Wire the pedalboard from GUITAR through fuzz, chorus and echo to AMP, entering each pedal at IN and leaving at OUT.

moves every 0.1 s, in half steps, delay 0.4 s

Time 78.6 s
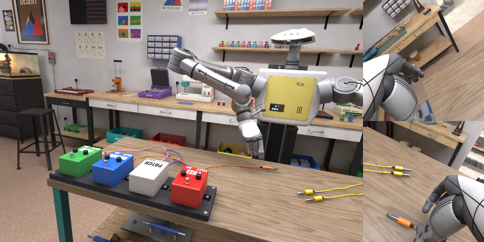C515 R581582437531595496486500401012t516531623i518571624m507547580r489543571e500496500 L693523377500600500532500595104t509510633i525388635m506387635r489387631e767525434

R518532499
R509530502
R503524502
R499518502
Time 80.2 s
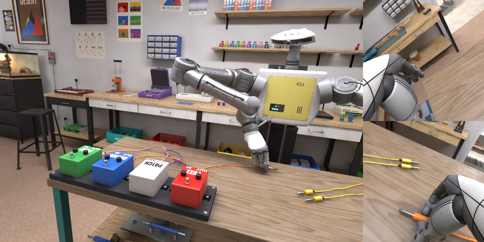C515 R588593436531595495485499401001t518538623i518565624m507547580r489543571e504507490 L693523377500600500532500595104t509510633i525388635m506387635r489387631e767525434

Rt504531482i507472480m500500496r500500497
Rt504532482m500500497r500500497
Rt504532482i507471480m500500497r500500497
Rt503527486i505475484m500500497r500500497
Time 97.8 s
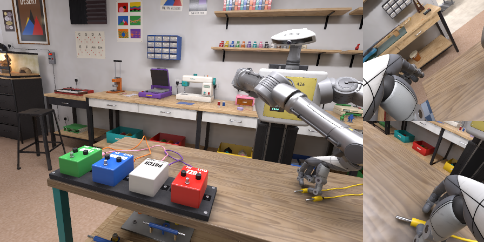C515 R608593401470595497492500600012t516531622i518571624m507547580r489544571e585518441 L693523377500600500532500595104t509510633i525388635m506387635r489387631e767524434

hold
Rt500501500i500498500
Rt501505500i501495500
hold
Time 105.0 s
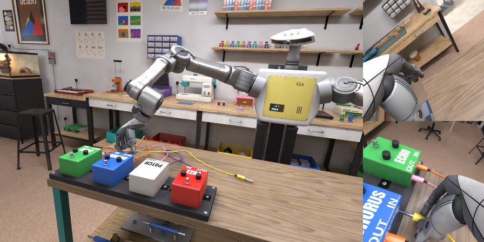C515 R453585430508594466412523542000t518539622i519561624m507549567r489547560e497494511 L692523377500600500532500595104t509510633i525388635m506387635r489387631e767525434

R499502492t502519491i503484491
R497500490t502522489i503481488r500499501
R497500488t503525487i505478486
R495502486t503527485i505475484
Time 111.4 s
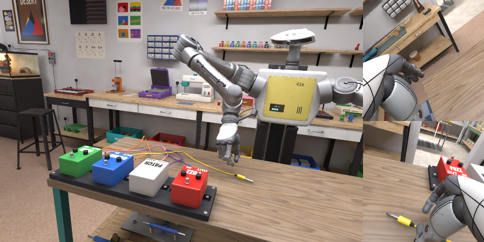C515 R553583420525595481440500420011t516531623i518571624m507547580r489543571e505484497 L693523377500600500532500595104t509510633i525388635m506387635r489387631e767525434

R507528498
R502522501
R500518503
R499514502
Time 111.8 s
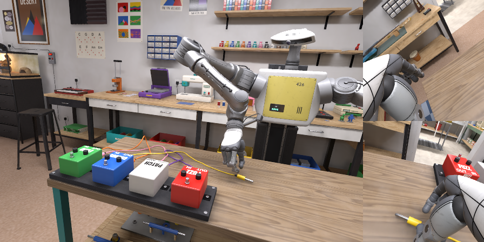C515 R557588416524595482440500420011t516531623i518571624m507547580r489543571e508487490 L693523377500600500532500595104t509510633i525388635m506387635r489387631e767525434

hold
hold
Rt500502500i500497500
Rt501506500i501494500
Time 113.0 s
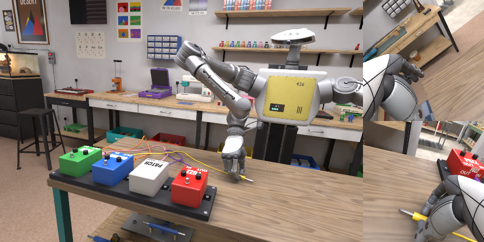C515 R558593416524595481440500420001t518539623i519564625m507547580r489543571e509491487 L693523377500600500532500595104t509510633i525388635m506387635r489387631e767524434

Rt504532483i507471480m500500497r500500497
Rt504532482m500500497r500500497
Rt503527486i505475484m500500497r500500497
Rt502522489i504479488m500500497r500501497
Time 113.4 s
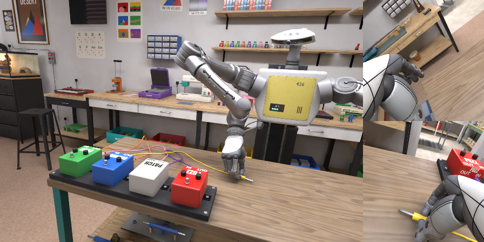C515 R558593416524595481440500420000t518540623i519562624m507547577r489543569e509491487 L693523377500600500532500595104t509510633i525388635m506387635r489387631e767525434

Rt502516493i503485492m500500497r500501497
Rt501516493m500500497r500501497
Rt501516493m500500497r500501497
R500502503t501516493m500501497r500501498
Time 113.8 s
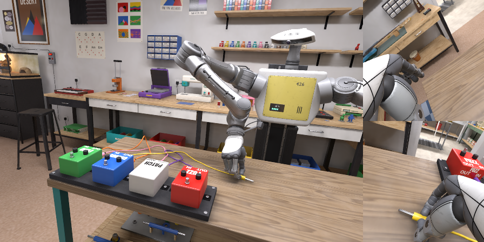C515 R558593416524595481440500420000t518540623i519562624m507547573r489543565e509491487 L693523377500600500532500595104t509510633i525388635m506387635r489387631e767524434

Rt502516492r500502499
Rt502517492i500484491m500501499
Rt502518492i500483491
Rt502518491
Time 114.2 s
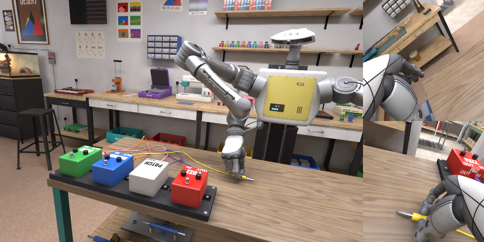C515 R558593416524595481440500420000t518540623i522562624m507547569r489545561e509491487 L693523377500600500532500595104t509510633i525388635m506387635r489387631e767524434

R500502503t503519491i502482490
Rt503520490i498482489
Rt503520490
Rt503520490
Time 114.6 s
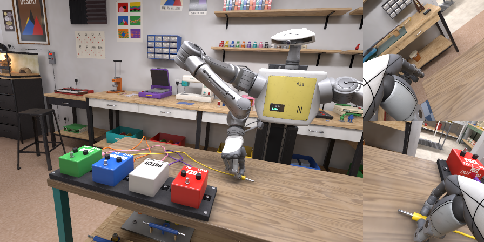C515 R558593416524595481440500420000t518540623i521562624m507549567r489547560e509491487 L693523377500600500532500595104t509510633i525388635m506387635r489387631e767524434

hold
Rt503519491i502482490
Rt501510496i500491496
Rt500501500i501500500
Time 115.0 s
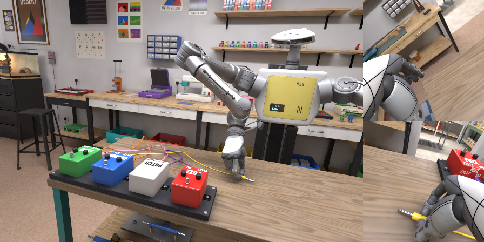C515 R558593416524595481440500420000t518540623i520562624m507549567r489547560e509491487 L693523377500600500532500595104t509510633i525388635m506387635r489387631e767524434

Rt500499500
Ri501501500
Rt500499500i500501500
Rt500499500i500502500
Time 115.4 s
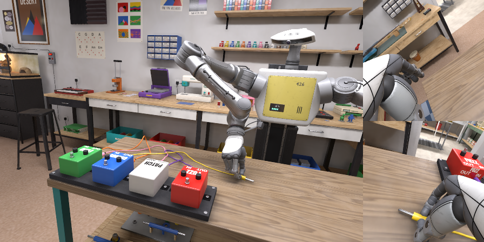C515 R558593416524595481440500420000t518540623i519562624m507549567r489547560e509491487 L693523377500600500532500595104t509510633i525388635m506387635r489387631e767524434

Rt499494500i499506500m500500501r500499501
Rt499491499i498509499m500499506r500498505
Ri498506499r500497507
Rt500497500m500500506r500498507
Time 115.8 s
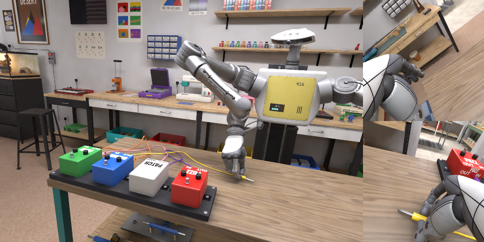C515 R558593416524595481440500420001t518538623i521563624m507549567r489547560e509491487 L693523377500600500532500595104t509510633i525388635m506387635r489387631e767525434

Ri499499500m500500506r500499506
Rt500501500m500500506
R500494503m500499504
R500482503m500500502r500500501
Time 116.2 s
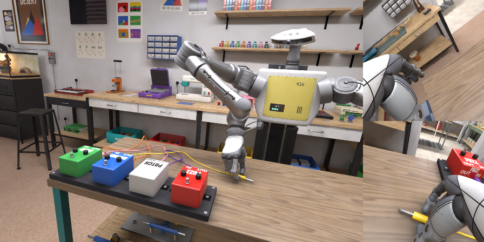C515 R558593416524595481440500420013t516530622i519571623m507548572r489544565e509491487 L693523377500600500532500595104t509510633i525388635m506387635r489387631e767525434

R496464505
R490448510
R482454517
R472476524
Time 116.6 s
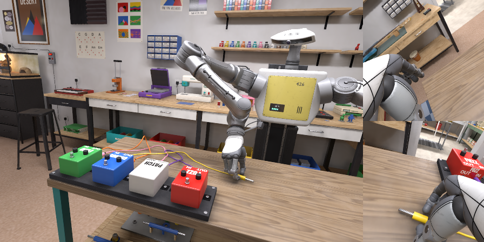C515 R558593416524595481440500420012t516530623i518571623m507547579r489543571e509491487 L693523377500600500532500595104t509510633i525388635m506387635r489387631e767524434

R470496523
R479502517
R491502508
R498502503e504490501
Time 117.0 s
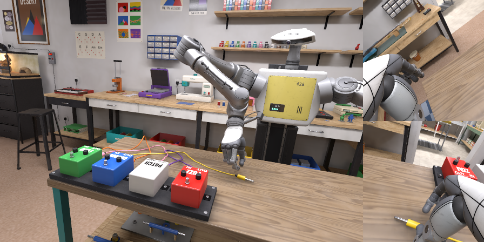C515 R556584417524595481440500420012t516530622i518571623m507547580r489543571e507485493 L693523377500600500532500595104t509510633i525388635m506387635r489387631e767524434

R500502503
hold
hold
R503504500
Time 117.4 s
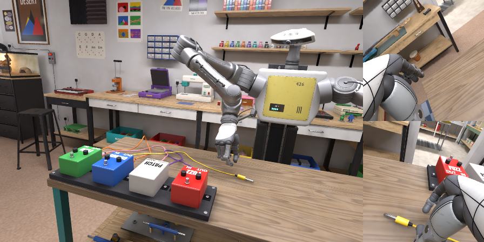C515 R552583421525595481440500420012t516530622i518571623m507547580r489543571e505484498 L693523377500600500532500595104t509510633i525388635m506387635r489387631e767525434

R509510494
R518518489500498500500
R526524482500496500500
R526526482
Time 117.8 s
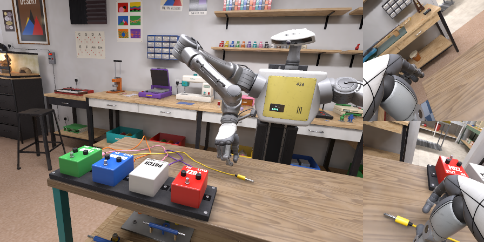C515 R552583421524595481440500420012t516530622i518571623m507547580r489543571e505483498 L693523377500600500532500595104t509510633i525388635m506387635r489387631e767525434

R521528486498498499500
R512528494
R504526501
R500520503
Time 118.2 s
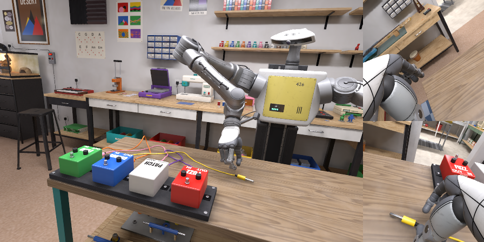C515 R555586418525595482441500419012t516530622i518571623m507547580r489543571e507486493 L693523377500600500532500595104t509510633i525388635m506387635r489387631e767525434

R499516502
R499510502
hold
hold
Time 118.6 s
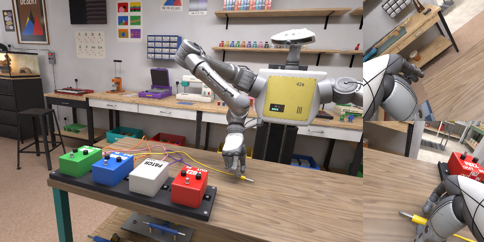C515 R558591416525595482442500419012t516530622i518571623m507547580r489543571e508490488 L693523377500600500532500595104t509510633i525388635m506387635r489387631e767525434

Rt500502500i500498500
Rt501505500i501495500
Rt501505500
Rt501505500i500495500
Rt501505500i500495500
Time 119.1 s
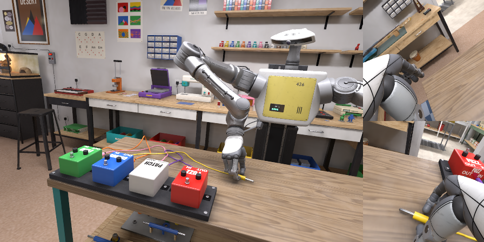C515 R558593416525595482442500419012t516530622i518571624m507547580r489543571e508492488 L693523377500600500532500595104t509510633i525388635m506387635r489387631e767525434

Rt501505500i500495500
Rt501505500i501495500
R500502503t500507498i501493497r500500499
Rt502518492i504483490m500500497r500500497
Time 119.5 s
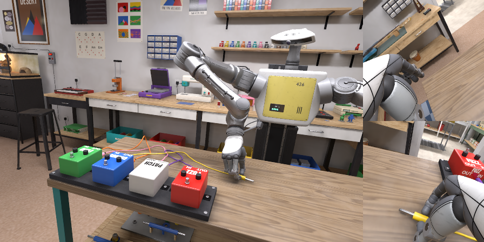C515 R558593416525595482442500419003t517536623i518565624m507547580r489543571e508492488 L693523377500600500532500595104t509510633i525388635m506387635r489387631e767525434

Rt503528485i506474481
Rt504530483i502473480m500500496r500500497
Rt504531483i499473481m500500497r500500497
Rt504529485i504474483m500500497r500500497
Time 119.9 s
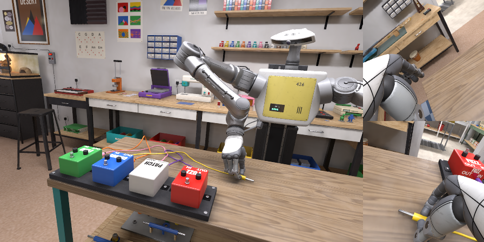C515 R558593416525595482442500419000t518539623i520562624m507547580r489543571e508492488 L693523377500600500532500595104t509510633i525388635m506387635r489387631e767525434

Rt503524488i503479487m500500497r500500497
Rt503519491i503484491m500500497r500501497
Rt502516493i502487493m500500497r500501497
R499500502t502516493m500500497r500501497
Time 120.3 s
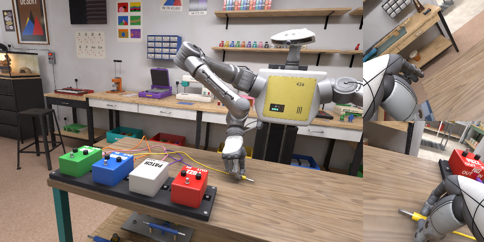C515 R558593416525595482442500419000t518539623i520561623m507547575r489543566e508492488 L693523377500600500532500595104t509510633i525388635m506387635r489387631e767525434

R500492503t503516493m500500497
R500476503e505472506
R499452502t502516493m500501498r500502499e505456516
R496434502499504502500e503448525
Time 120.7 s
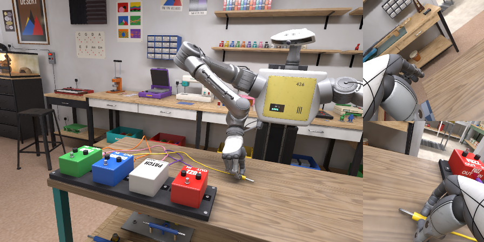C515 R558593416526595482442500419000t518539623i519562624m507547571r489544563e508492488 L693523377500600500532500595104t509510633i525388635m506387635r489387631e767525434

R488438503499516502500e507456520
R478456503498530503500t503517492i503485492e508470509
R466480502496546505500t503520490i503482490e511488488
R458496503495556506500t503523489i503479488e516500472
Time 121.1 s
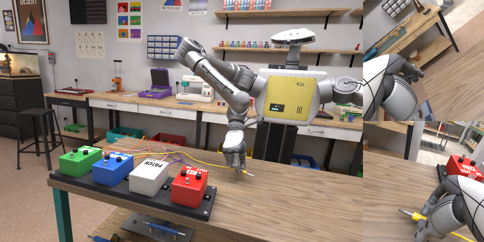C515 R558586416525595481441500419000t518539623i519562624m507548568r489546561e508487489 L693523377500600500532500595104t509510633i525388635m506387635r489387631e767524434

R453502502494564508500t504526487i502476485e523506460
R449504501496568509500t504528484i503474482e528508453
R449504501497568510500t505531482i505472480
R450504500497568510500t505531482
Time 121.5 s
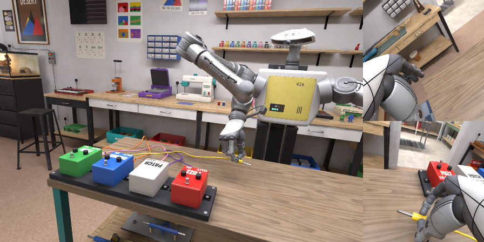C515 R552578416517595474423496437000t518540623i522562624m507548568r489547560e510481491 L693523377500600500532500595104t509510633i525388635m506387635r489387631e767525434

R450502500499568512500t505531482
R452504501500566513500t505531482
R456506499502560511500t505531482
R464510495501548508500t505531482
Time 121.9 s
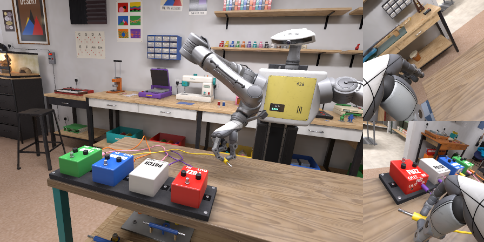C515 R541578415497594467403490480000t518540623i519562624m507548568r489547560e514483483 L693523377500600500532500595104t509510633i525388635m506387635r489387631e767524434

R471526485501532506500t505531482
R477538477500518503500t505531482
R486536479t505531482
R494524485t505531482
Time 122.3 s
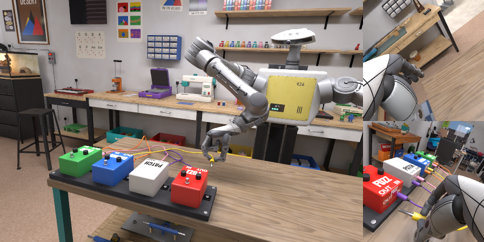C515 R530578415476593473405483524000t518540623i519562624m507548568r489547560e520488474 L693523377500600500532500595104t509510633i525388635m506387635r489387631e767524434

R496512495t505529484i505474483
Rt504524488i504479487m500501499r500501499
Rt504519491i503484491m500501498r500501498
Rt503516493i502487493r500500499
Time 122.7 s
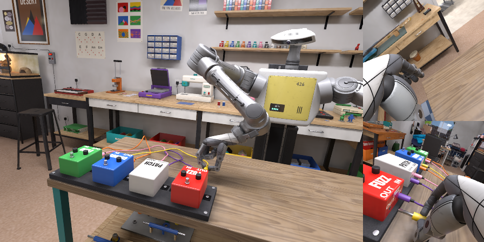C515 R526584410472593477408481535000t518540623i519562624m507548568r489547560e523495469 L693523377500600500532500595104t509510633i525388635m506387635r489387631e767524434

Rm500499500
hold
hold
hold
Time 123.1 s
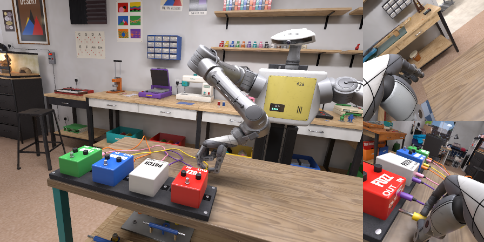C515 R526585410472593477408481535000t518540623i519562624m507549566r489547559e523496468 L693523377500600500532500595104t509510633i525388635m506387635r489387631e767524434

hold
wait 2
R498500499496496502500
R496500495493494502500
R494500495492492501500
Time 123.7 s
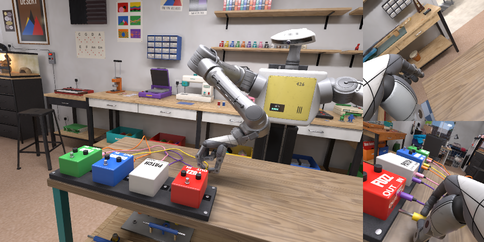C515 R526585410472593477408481535000t518540623i519562624m507548567r489547559e523496468 L693523377500600500532500595104t509510633i525388635m506387635r489387631e767524434

R494502495492492501500
R495502494
R496502492
R496502492
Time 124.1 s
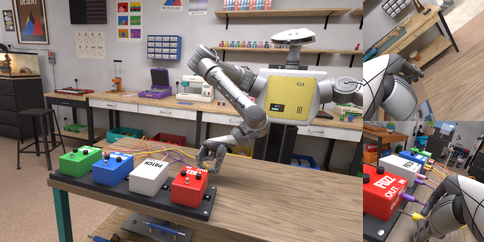C515 R526585409471592473407481533000t518540623i519562624m507548567r489547559e523496468 L693523377500600500532500595104t509510633i525388635m506387635r489387631e767524434

R496502492
R498500493
R496500495
R495500494
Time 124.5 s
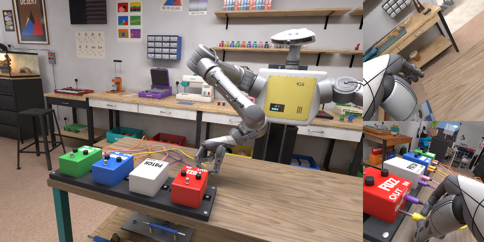C515 R525585407472591470407481530000t518540623i519562624m507548567r489547559e522496469 L693523377500600500532500595104t509510633i525388635m506387635r489387631e767524434

R494502491
R496502492
R494500491t503519490i503484491m500500501r500500501
R494500488t504522489i504481489
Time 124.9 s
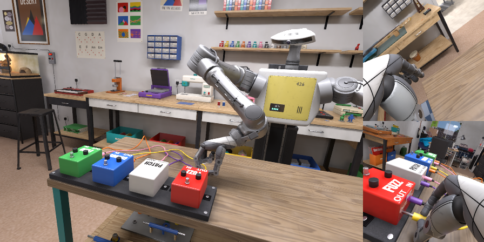C515 R524585405472591470407481530000t518540623i519562624m507548567r489547559e523496468 L693523377500600500532500595104t509510633i525388635m506387635r489387631e767524434

R494502488t505525487i505478487
R496502489t505528485i506476485
R494500488t505530482i506474482
R494500485t505532482i506472481
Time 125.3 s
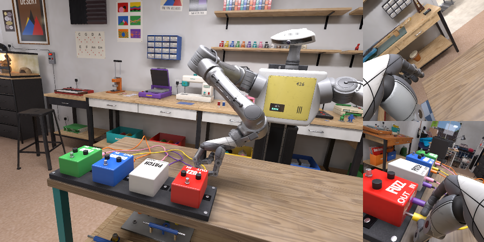C515 R523585403472591470407481530000t518539623i519562624m507548567r489547560e523496468 L693523377500600500532500595104t509510633i525388635m506387635r489387631e767524434

R493500482t505532482
R491500478t504531483i507472480
R492502481t504531483
R492500484t504531483
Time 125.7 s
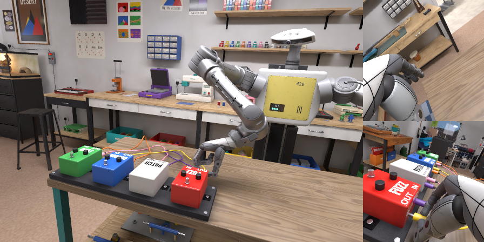C515 R523585402472591470407481530000t518540623i519562624m507548567r489547560e524497467 L693523378500600500533500595104t509510633i525388635m506387635r489387631e767524434

R494500485t504531482
Rt504531483
R494500488t504532483
Rt504532483
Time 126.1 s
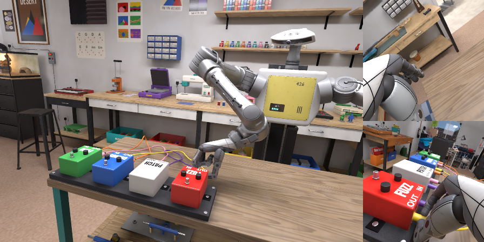C515 R522585399472591470407481531000t518539623i519561624m507548567r489547560e524498466 L693523377500600500533500595104t509510633i525388635m506387635r489387631e767525434

Rt504532483
Rt504531482
Rt504531482
R494500491t504531482
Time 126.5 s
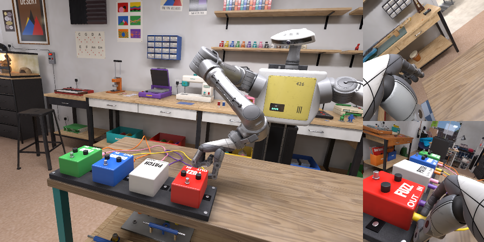C515 R522585399472591470407481531000t518539623i519561624m507548567r489547560e525498466 L693523378500600500533500595104t509510633i525388635m506387635r489387631e767525434

R498500499t504532483
R501500506t503525488i505478486
R501500508t501509497i502492496
Rt500499500i500499500
Ri500501500
Rt500499500
Rt500499500i500501500
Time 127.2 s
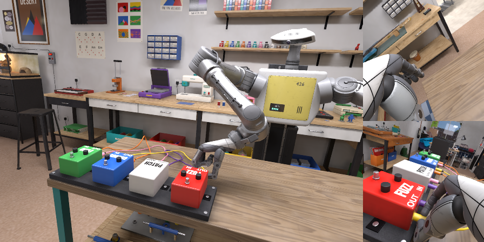C515 R522585399472591470407481530000t518540623i519561624m507548567r489547560e524497467 L693523377500600500532500595104t509510633i525388635m506387635r489387631e767525434

Rt499497499i499503499
Rt499494499i499506499m500499504r500498503
Rm500499506r500497507
Rt500498500m500500506r500497507
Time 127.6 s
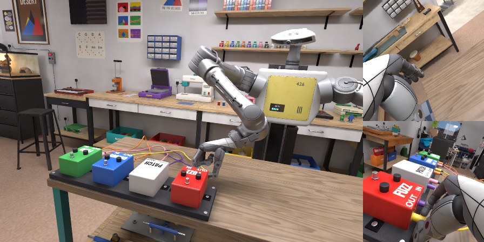C515 R522585400472591470407481530001t517538623i519563624m507548567r489547560e524497467 L693523377500600500532500595104t509510633i525388635m506387635r489387631e767524434

Ri500500501m500500507r500499506
R500490503m500500506r500500504
R501474506m500500502r500500503
R502448514m499500502
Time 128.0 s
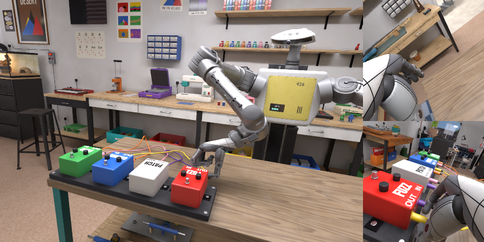C515 R522585400472591470407481530009t517532622i518569623m507547572r489544565e524497467 L693523377500600500532500595104t509510633i525388635m506387635r489387631e767524434

R501426528498500499500t500499500i500501500r500500501e487442533
R500418550496500495500t499496500i499505500m500500502e476434552
R495426572497500490500t499492500i499508500e463436572
R488440592497500485500t498490500i498510500
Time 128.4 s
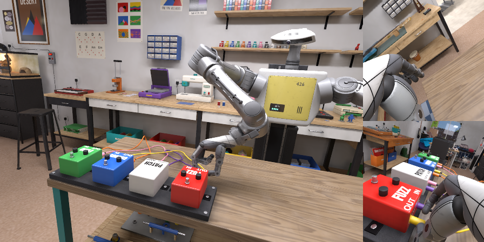C515 R523581401472591469407481530009t517533622i518568624m507547578r489544570e524495468 L693523377500600500532500595104t509510633i525388635m506387635r489387631e767524434

R484454603496500482500t499492500i499508500
R485466599496500482500i499505499
R488474584497500485500i500502499
R493484555497502490500t500499500
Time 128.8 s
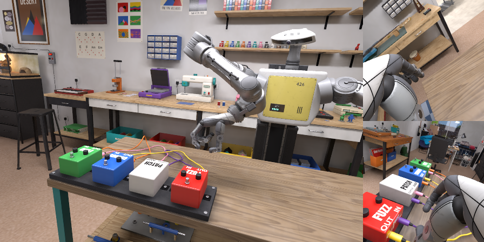C515 R523565412476591467406486530018t516527622i517575624m507547580r489544571e518483479 L693523377500600500532500595104t509510633i525388635m506387635r489387631e767525434

R497492528501502496500
R498498509
R499502504501500498500
R499502504
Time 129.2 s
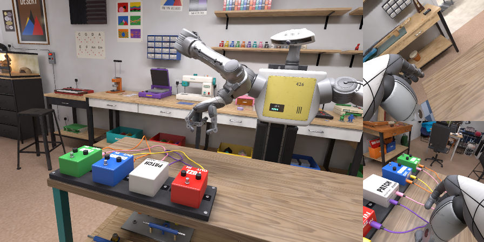C515 R521557430487592463405499530027t515521622i516581623m507547580r489544571e507477501 L693523378500600500532500595104t509510633i525388635m506387635r489387631e767525434

hold
hold
hold
R494502501t500503500i500497500
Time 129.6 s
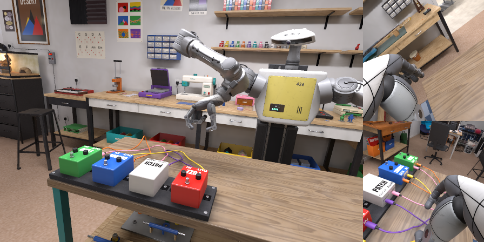C515 R520557432488593464405500531027t515520622i517581623m507547580r489544571e505477505 L693523377500600500532500595104t509510633i525388635m506387635r489387631e767525434

R487504500t501507500i501493501
R466508502500502497500t502510500i501491501
R443514499499502494500t502510500i501493500
R414520497500502490500t500508498i501492497m500500499r500500499
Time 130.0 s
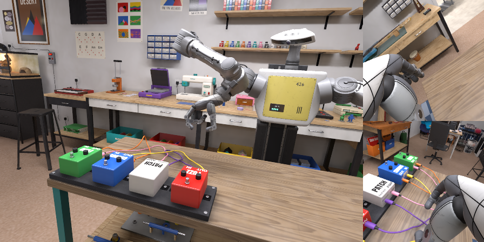C515 R520557432488593464405500531027t515521622i517581623m507547580r489544571e505477505 L693523377500600500532500595104t509510633i525388635m506387635r489387631e767525434

R392524496498502489500t500501500i500498500m500500501r500500501
R380526496498502489500t500502500i500499500m500500501r500500501e479518547
R377526497498502489500t501511497i502491497m500500498r500500498
R375526495500502487500t500501500i500499500m499500500r500499500
